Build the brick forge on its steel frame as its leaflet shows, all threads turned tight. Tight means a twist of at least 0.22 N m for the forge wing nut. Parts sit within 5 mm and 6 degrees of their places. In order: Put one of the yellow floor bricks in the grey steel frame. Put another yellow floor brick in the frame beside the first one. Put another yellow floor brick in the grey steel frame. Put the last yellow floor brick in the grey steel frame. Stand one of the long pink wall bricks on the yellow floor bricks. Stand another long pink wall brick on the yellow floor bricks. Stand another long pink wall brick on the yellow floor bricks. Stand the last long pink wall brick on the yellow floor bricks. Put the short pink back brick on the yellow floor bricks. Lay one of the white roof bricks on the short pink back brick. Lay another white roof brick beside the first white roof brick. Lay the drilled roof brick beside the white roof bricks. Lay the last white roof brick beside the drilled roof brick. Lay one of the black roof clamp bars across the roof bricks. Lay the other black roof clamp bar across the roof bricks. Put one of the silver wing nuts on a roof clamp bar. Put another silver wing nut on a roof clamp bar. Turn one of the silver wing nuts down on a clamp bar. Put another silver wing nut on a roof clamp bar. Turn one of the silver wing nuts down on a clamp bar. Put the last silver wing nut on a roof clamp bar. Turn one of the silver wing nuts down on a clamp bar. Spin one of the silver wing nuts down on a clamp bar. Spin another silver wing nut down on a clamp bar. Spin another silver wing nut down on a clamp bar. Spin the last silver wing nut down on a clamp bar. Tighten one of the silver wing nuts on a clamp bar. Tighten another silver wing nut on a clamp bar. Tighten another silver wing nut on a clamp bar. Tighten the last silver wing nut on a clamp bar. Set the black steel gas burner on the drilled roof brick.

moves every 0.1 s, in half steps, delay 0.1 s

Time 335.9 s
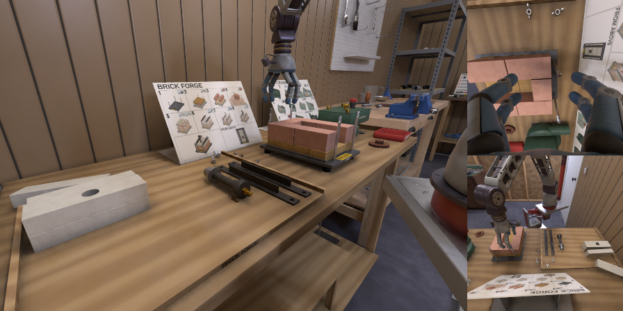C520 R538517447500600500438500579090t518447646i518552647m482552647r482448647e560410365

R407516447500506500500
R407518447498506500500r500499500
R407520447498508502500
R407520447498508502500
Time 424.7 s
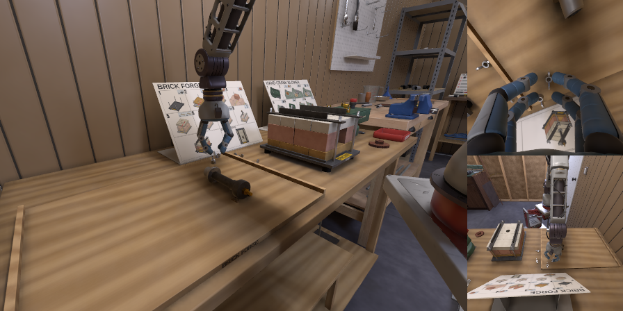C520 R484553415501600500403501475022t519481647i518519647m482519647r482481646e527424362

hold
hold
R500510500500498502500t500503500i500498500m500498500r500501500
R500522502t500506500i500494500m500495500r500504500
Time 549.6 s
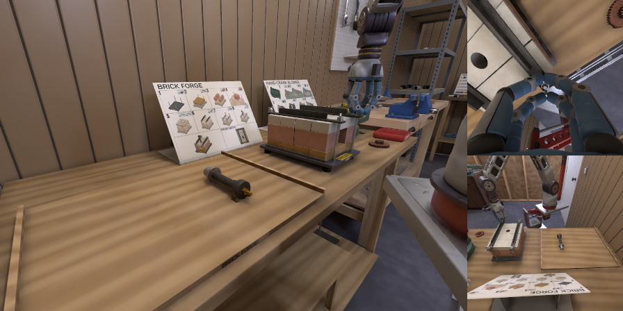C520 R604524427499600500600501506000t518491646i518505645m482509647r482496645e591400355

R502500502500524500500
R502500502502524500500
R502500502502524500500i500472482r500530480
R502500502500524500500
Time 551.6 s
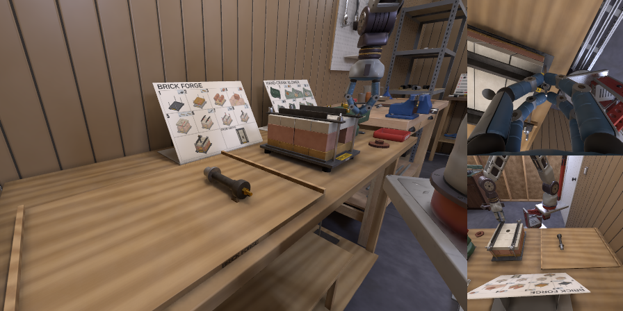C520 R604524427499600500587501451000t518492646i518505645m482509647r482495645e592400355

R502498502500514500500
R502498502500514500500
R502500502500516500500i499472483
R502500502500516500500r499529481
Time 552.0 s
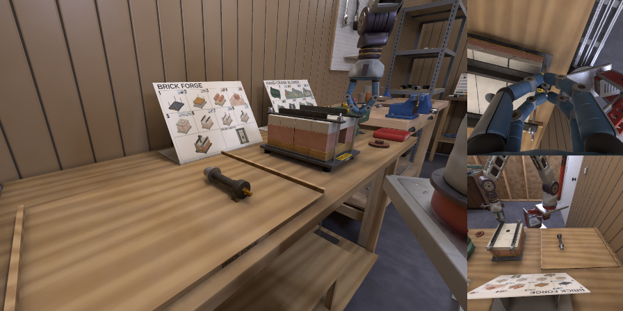C520 R604524427499600500582501443000t518491646i518504645m482510647r482496645e592400355

R502500502500512500500i499474484m499459470r499528482
R500500500500498500500
hold
hold
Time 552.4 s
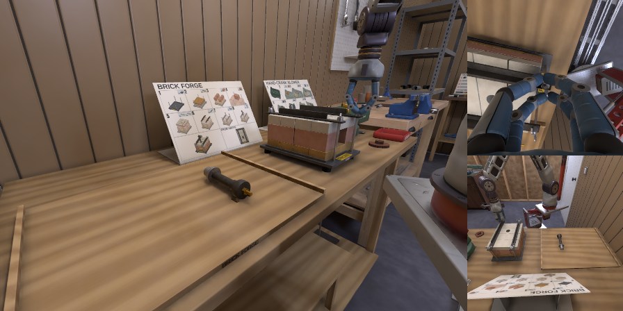C520 R604524427499600500582501443000t518491646i518504645m482510647r482496645e592400355

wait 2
R500498500t501521488i499481490m499468481r499520488
Rt500507497i500494498m500490496r500506497
R500496500t500499500i500500499m500500501r500499500
R500494500i500501500m500501500
R500488500t500500499
R500480500t500500499i500500499m500500499r500500499
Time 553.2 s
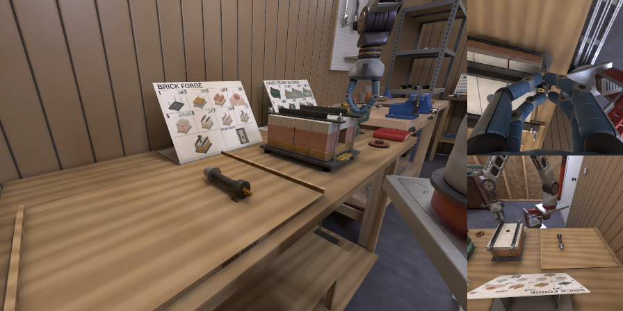C520 R604523427499600500581501442002t518488647i518506646m482513648r482494646e591400354

R500474500t500498500i500503500m500502499r500497500
R500472500500496500500t500493500i500509500m500506499r500490500
R495482495500476500500t501494500i500510501r500489501
R488496488500452500500t501497500
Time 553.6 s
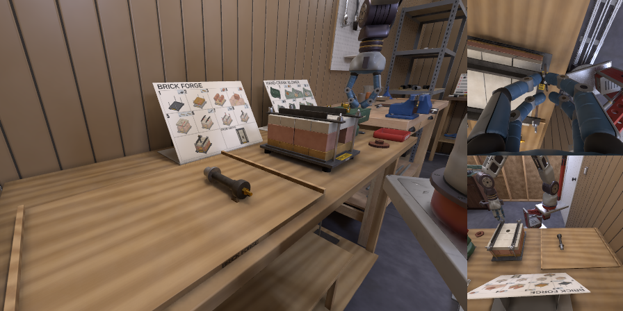C520 R604518427499600501583501445011t518484646i518511645m482515646r482489645e591398351

R479502482500428500500i500504501m500501500
R475500480500412500500r500498501
R475500478500404500500
R475500478502402500500i500501500
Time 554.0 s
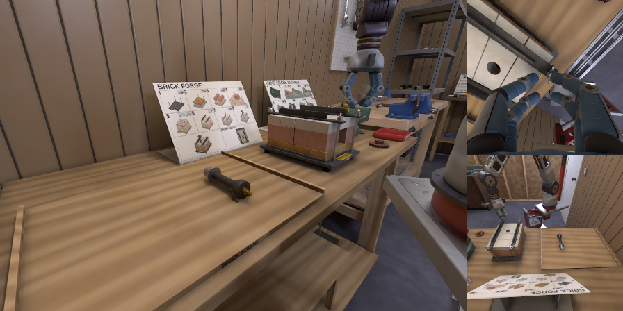C520 R599518423499600500600501498018t519483646i518516646m482517646r482483646e588396348

R475500478502402500500
R475500478500404500500
R476502476500404500500
R474502475500402500500
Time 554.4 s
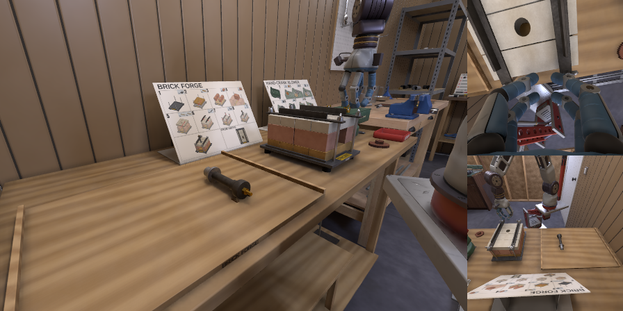C520 R594518418499600501575500566018t519483646i518517646m482517646r482483647e586394344

R475500478500402500500
R475500478500402500500
R475500478500402500500
R473500477500404500500
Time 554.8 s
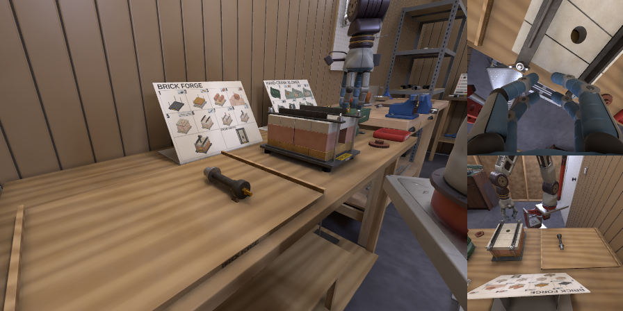C520 R588518413499600501510499599018t519483646i518517646m482517646r482483647e584392341

R475500480500404500500
R475502478500402500500
R475502478500404500500
R475504478500410500500
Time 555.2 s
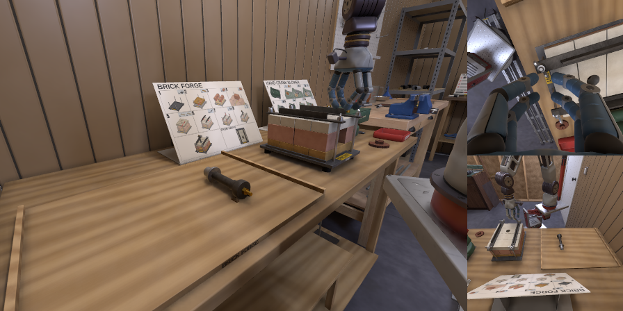C520 R582518408500600501441499581018t519483646i518517646m482517646r482483647e581390337

R482510485500432500500
R489516490500458502500
R495512495500480502500
R498506500500494500500
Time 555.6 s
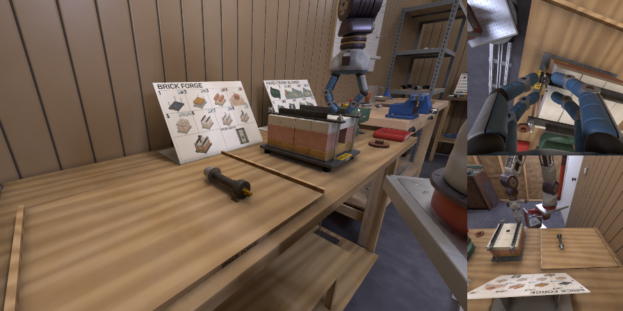C520 R579520405499600500412499548018t519483646i518517646m482517646r482483647e581390337

R500502500
R500500500500500500500
hold
R502502500t500501500i500499500m500499500r500502500
R502510500t500504500i500496500m500496500r500505500
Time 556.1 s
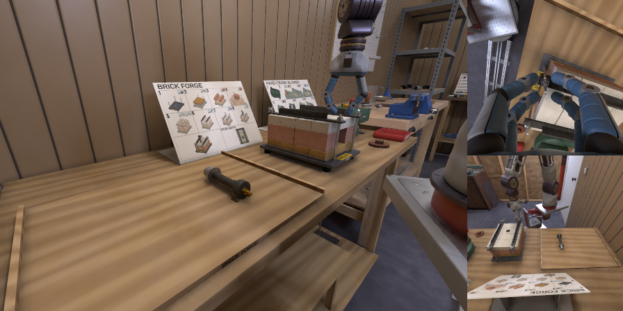C520 R579521405499600501412499547018t519483646i518517646m482517646r482483647e581390338

R500520502r500505500
R500516502500490500500t500504500i500496500m500496500r500506499
R500504500500478500500t500504500i500496500m500496500r500506499
R500500498500482500500t500504500i500496500m500496500r500505500
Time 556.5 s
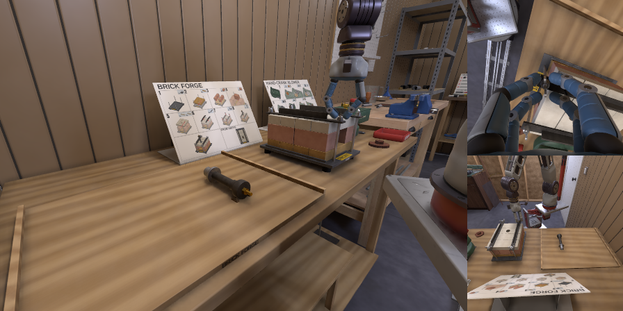C520 R579524406499600500409499542010t519488646i518513646m482513646r482489646e581391340

Rt500504500i500496500m500496500r500504500
R500500500t500504500i500501500m500495500r500499500
R500500500500508500500t500504500i500501500m500495500
R500500500500546500500t500504500m500495500
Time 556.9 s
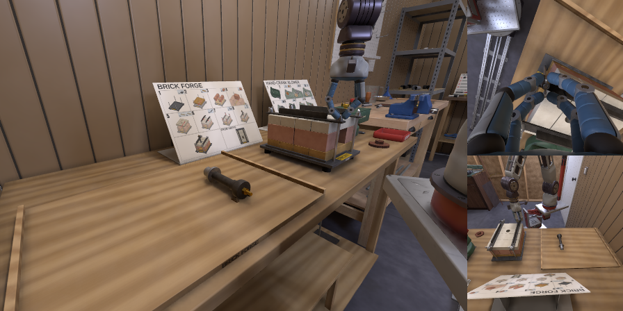C520 R579523405499600500407499537003t519493646i518512647m482509647r482490647e581391340

R500500500500586500500t500504498i500491497m500492497r500509497
R500500500500604500500t500514492i500477489m500478487r500524488
R500502502500608500500t500523485i500466479m500466476r500535478
R500500502500608500500t500525483i500465477m500463473r500535476
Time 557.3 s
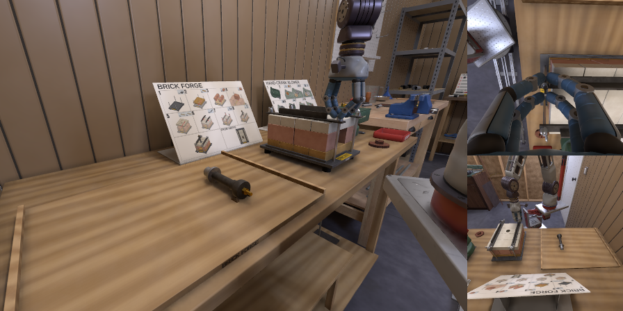C520 R579524405499600501447499585000t519494646i518508646m482507646r482493646e580391340

R500500502500608502500i500467478m500464474
R500498502500608502500r500534477
R500498502498606500500
R500498502500590500500
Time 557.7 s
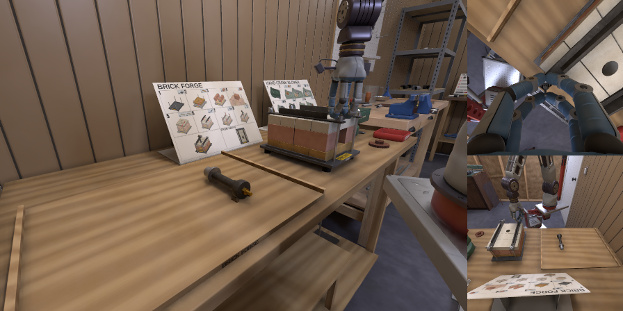C520 R579524405499600501525500597000t519494645i518508645m482507646r482493645e580391340

R502498502500574500500
R502498502500566502500
R502498502500564502500
R502498502500566500500
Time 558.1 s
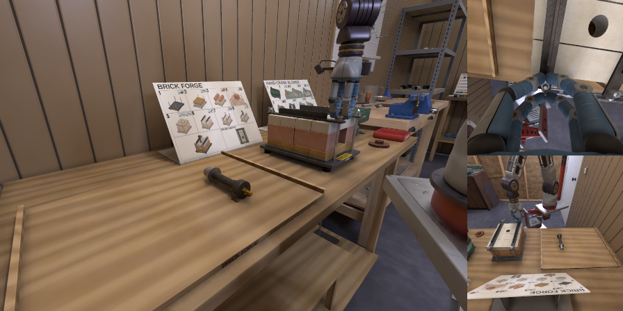C520 R579524405499600500573501568000t519494645i518508645m482507646r482493645e581392340

R502498502500566500500
R502498502500564500500
R502498502500564500500
R502498500500564500500
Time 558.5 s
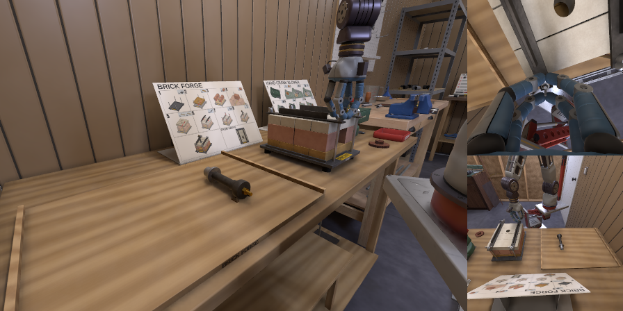C520 R579524406499600500597501526000t519494645i518507645m482507646r482493645e580392340

R502498500500566500500
R502498500500566500500
R502498500500562500500
R502498500500544500500
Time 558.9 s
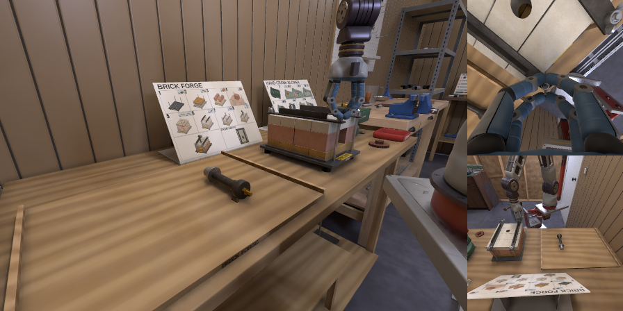C520 R579524406499600500598501478000t519494645i518507645m482507646r482493645e580392340

R502498500500524500500
R502498500500516500500t500525484i500468479
R502498500500514500500
R502498500500514500500
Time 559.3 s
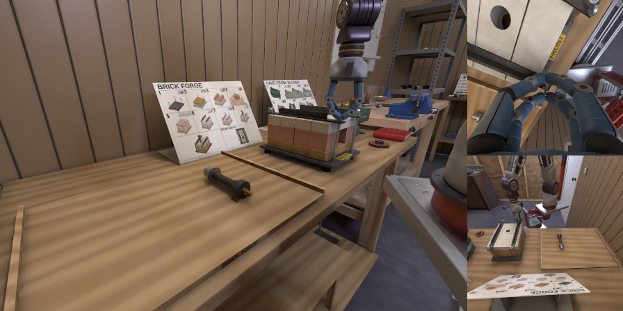C520 R579524406499600501591501460000t519494646i518507645m482507646r482494645e580392340

R502498500500516500500i500469480
R502498500500516500500
R502498500500514500500i500471482r500531479
R502498500500512500500
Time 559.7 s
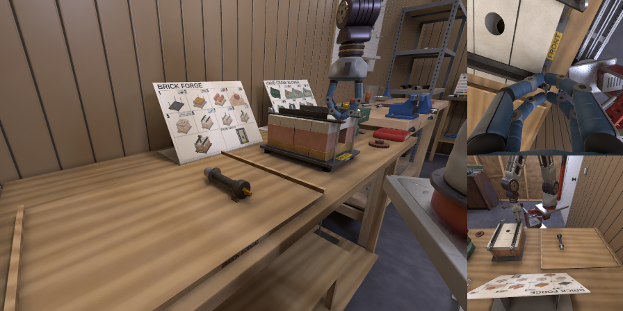C520 R579524406499600501587501451000t518492646i518505645m482509646r482495645e580392340

R502498500500508500500
R502498500500508500500
R502498500500508500500i500473482m500461473r500529480
R502498500500508500500
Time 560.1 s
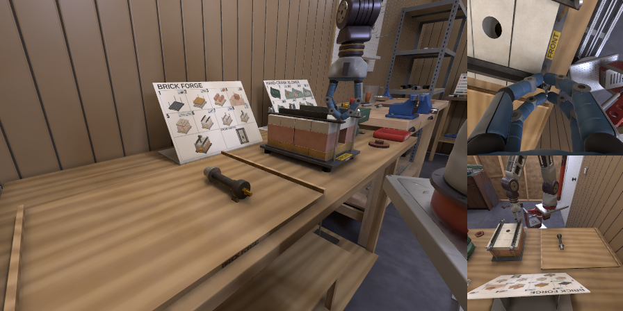C520 R579524406499600501585501447000t518491646i518505645m482510647r482496645e580391340

R500500500500500500500
Ri500474483r500528481
hold
hold
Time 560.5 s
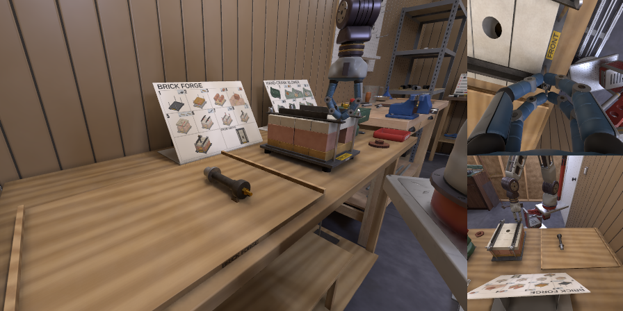C520 R579524406499600501585501447000t518491646i518505645m482510647r482496645e580391340

hold
R500498500t501524486i500477486m500465478r500525485
R500496500t500511495i500490495m500484493r500511495
Rt500499500i500499500m500499500r500500499
R500492500i500501500m500501500r500500499
R500486500r500500499
R500480500t500500499i500500499m500500499r500500499
R500476500t500498499i500502499m500501499r500498500
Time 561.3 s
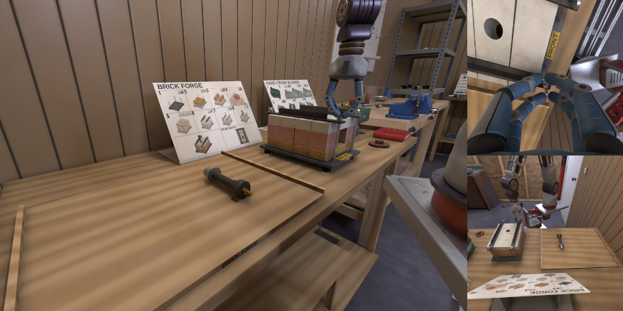C520 R579522406499600501585501447001t518489646i518506645m482512647r482495645e580391338

R498472500500496500500t500494500i500508501m500505500r500491501
R489474494500480500500t500491500i500512501m500508500r500487501
R476478488500460500500t500489501i500514502m500510500r500485502
R460488481500436500500t501489501i500514501m500511500r500486501
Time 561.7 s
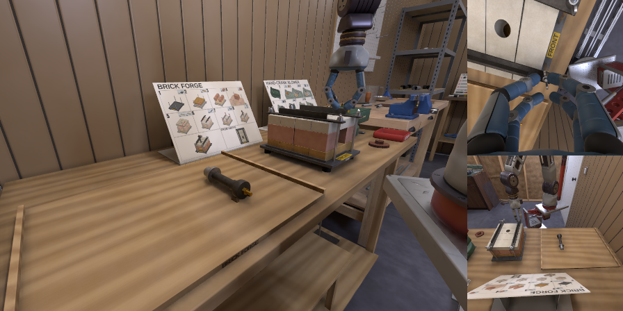C520 R577516405499600501590501456017t518482646i518515646m482517647r482485645e580389333

R449498476500418500500t501489501i500513501m500512500r500487501
R446504473502412500500t500490500i500512500m500511500r500488500
R446506473502410500500
R444512473502410500500
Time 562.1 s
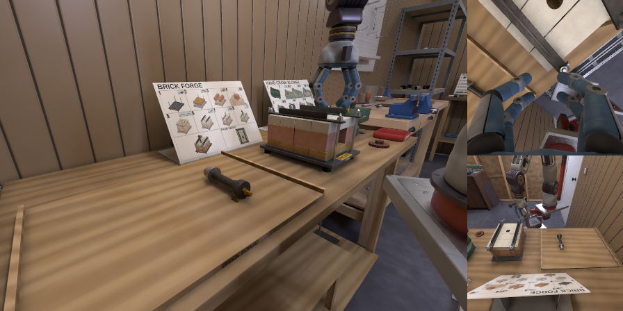C520 R566516400499600502599501515046t518468647i518530647m482531647r482470647e576388329

R444520473500410500500
R444524473500412500500
R444526473502412500500
R444524473502410500500
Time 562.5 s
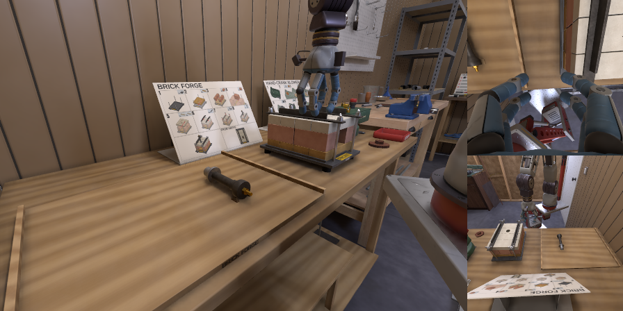C520 R553520394499600502567499574051t518467647i518533647m482533647r482467646e571388329

R444526473500410500500
R443526475500410500500
R443524475502410500500
R444524473502410500500
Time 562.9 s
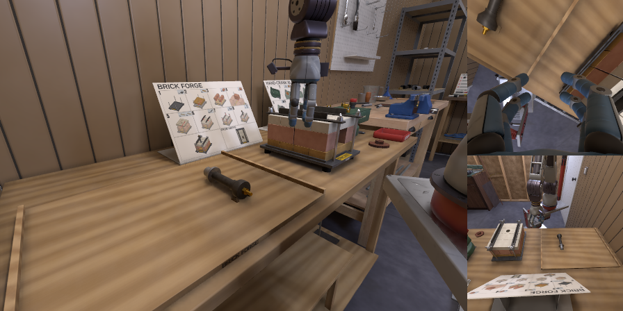C520 R541525388499600502505498600051t518467647i518533647m482533647r482467646e565389331

R444526473502410500500
R444526473502410500500
R444524473502412498500
R443524475502412498500
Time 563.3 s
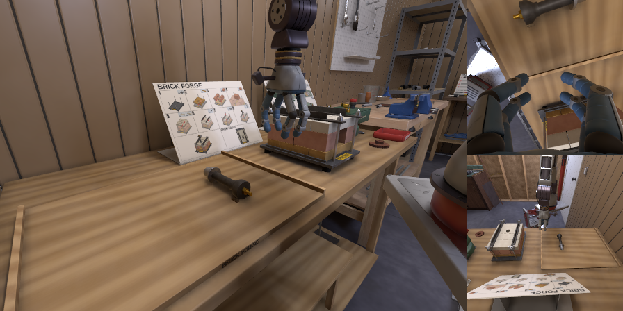C520 R528531382498600503441497580051t518467647i518533647m482533647r482467646e558391333

R443524475502410500500
R444526473500410498500
R444524473502410498500
R444526473502410500500
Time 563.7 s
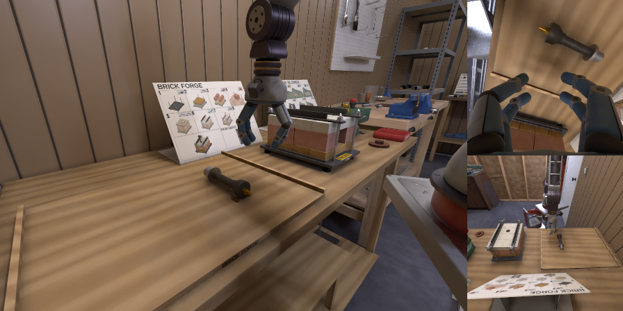C520 R515537376498600503403498525051t518467647i518533647m482533647r482467646e549395334

R446524473502410498500
R443526475502412498500
R445524475502416498500
R457518481502432498500
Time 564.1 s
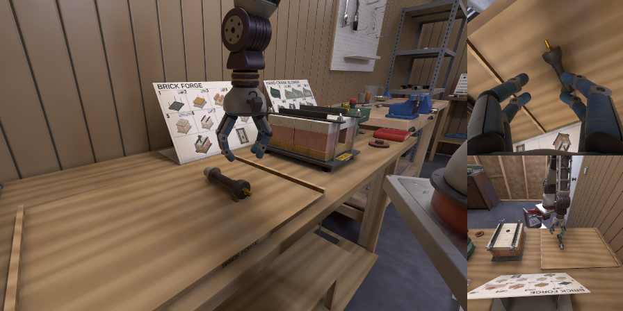C520 R503542370498600503409499459051t518467647i518533647m482533647r482467646e540398334

R470512485500452500500
R485506493500476502500
R496502497500492500500
hold
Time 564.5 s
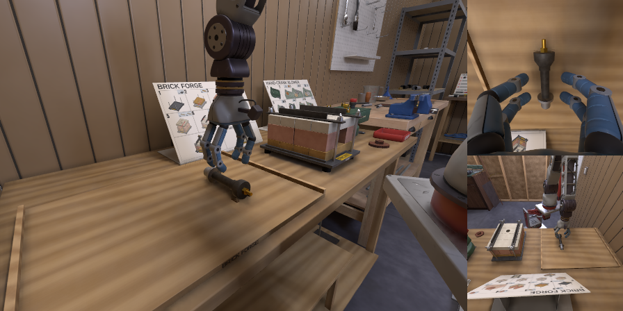C520 R497545368497600503425500434051t518467647i518533647m482533647r482467646e537400334

hold
R500522502500502502500t500502500i500498500m500498500r500502500
R499544504t500505500i500495500m500495500r500505500
R499556504t500505500m500495500
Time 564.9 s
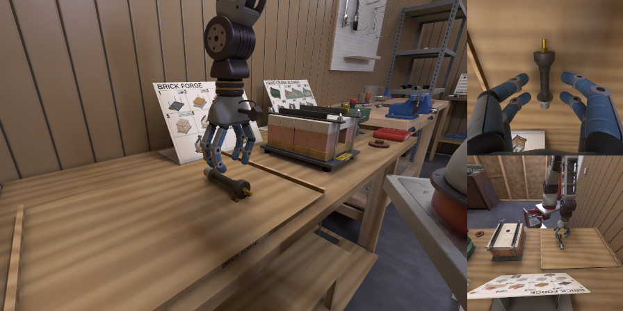C520 R498548368497600503425500434049t518468647i518532647m482532647r482468646e534402337

R498556502t500505500i500495500m500495500r500505500
R498542502t500504499i500495499m500495499r500505499
R500522500t500512496i500483495m500483495r500517495
R500508500t500501500i500499500m500499500r500501500
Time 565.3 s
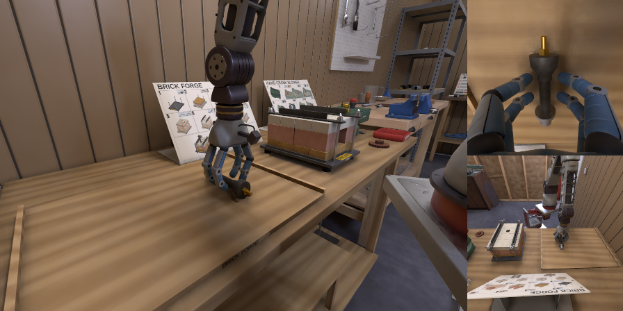C520 R497558368497600503425499434036t518474646i518526646m482525646r482474646e528408342

hold
Rt500495502i500508502
Ri500503501
Rt500501500i500499500m500499500r500501500
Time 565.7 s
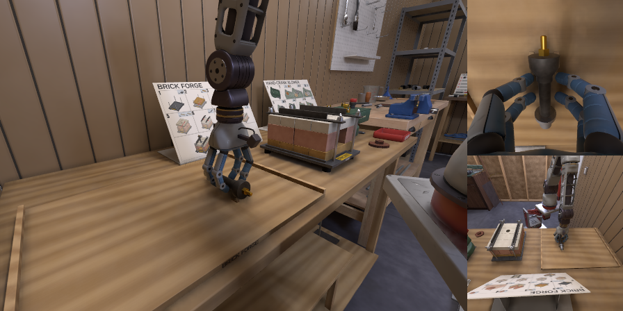C520 R497559368497600503425499434035t518475646i518526646m482525646r482475646e528408342

Rt500505500i500495500m500495500r500504500
R500500500500500502500
Rt500505500i500495500m500495500r500504500
Rt500505500i500495500m500495500r500504500
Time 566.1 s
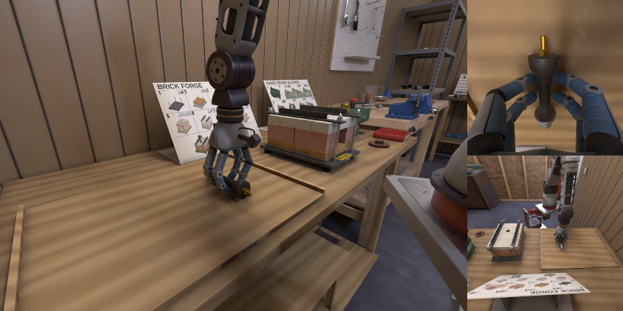C520 R497559368496600503425499434026t518479647i518521646m482520646r482478646e528408342

Rt500505500m500495500r500504500
Rt501500500i500501500m500495500r500504500
Rt500499500i500501500m500500501r500504501
Rm500501500r500504501
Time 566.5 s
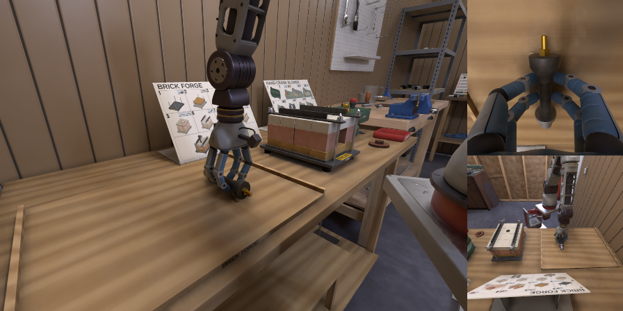C520 R497559368496600503425499434025t519480647i518521647m482517647r482482647e528408342

Rt500506498i500492498m500492497r500506498
Rt500517493i500477491m500476489r500521490
Rt500526487i500464481m500464480r500533480
Rt500528486i500462479m500462477r500536478
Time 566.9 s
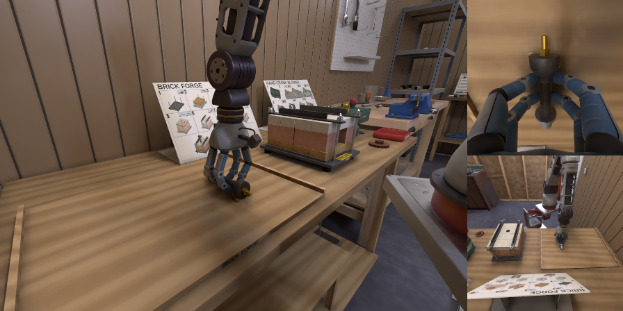C520 R497559368496600503425499434020t518483646i518518646m482516646r482485646e528408342

hold
Ri500463479
hold
Rm500462477
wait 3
R500496500
hold
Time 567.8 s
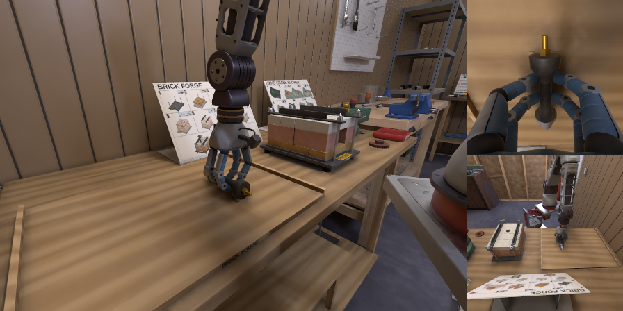C520 R497559368496600503425499434019t518483646i518518646m482515646r482485645e528408342

hold
hold
R504474503500498498500
R511448510499496494500
R530434529497488481500
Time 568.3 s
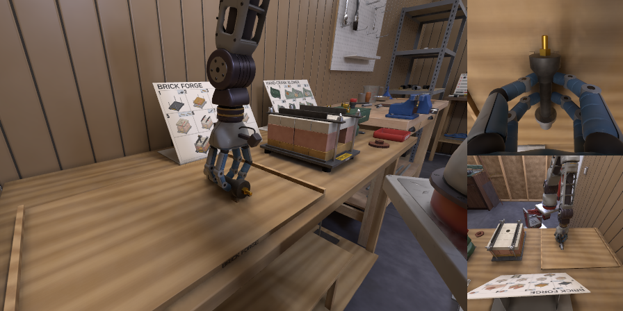C520 R498555369497600503426500433019t518483646i518518646m482515646r482485645e532405340

R547434548495480467500
R558436556494474461500
R559440558495472457500
R561442561495472457500i500462478r500534480
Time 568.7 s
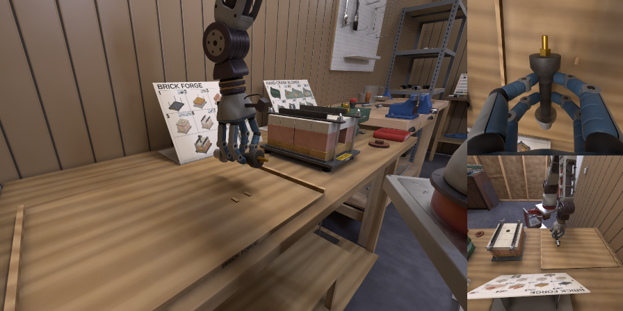C520 R509541378520598500439513422019t518483646i518518646m482515646r482485645e537402340

R559442558495474457500
R561442559495474457500
R561444559495472457500
R562444557495472457500
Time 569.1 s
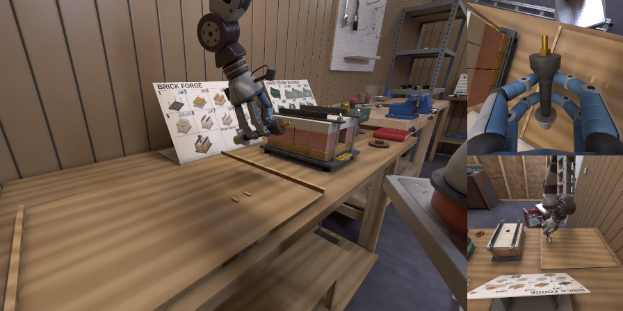C520 R523529391549587503462525411019t518483646i518518646m482515646r482485645e537404343

R562444557495472455500
R562446557495472455500
R562446557495474455500
R562446557495474457500
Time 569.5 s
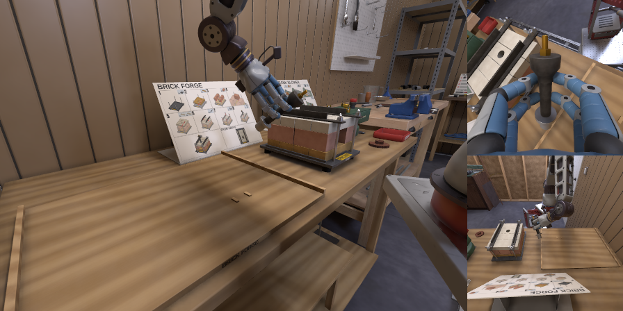C520 R538516404572568513490529405019t518483646i518518646m482515646r482485645e537406346

R564446557495472457500
R564446555495472457500
R564448555495472457500
R566454557495472455500
